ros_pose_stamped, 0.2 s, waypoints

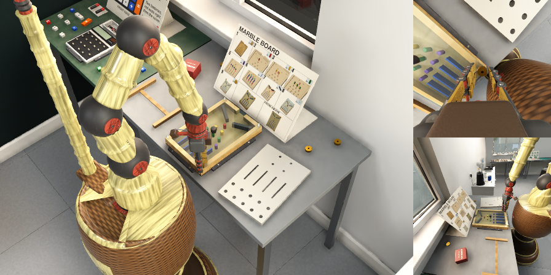R 295 -15 65, 0 0 -100, -75 -66 0, 33. Camera -386 -840 1499, 42 48 -77, 71 -70 -5
pose: {position: {x: 0.2946, y: -0.0146, z: 0.0648}, orientation: {x: -0.911, y: 0.411, z: -0.001, w: 0.002}}
gripper: {position: 0.0334}

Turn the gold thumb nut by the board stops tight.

pose: {position: {x: 0.2948, y: -0.0147, z: 0.0648}, orientation: {x: -0.986, y: 0.166, z: -0.002, w: 0.001}}
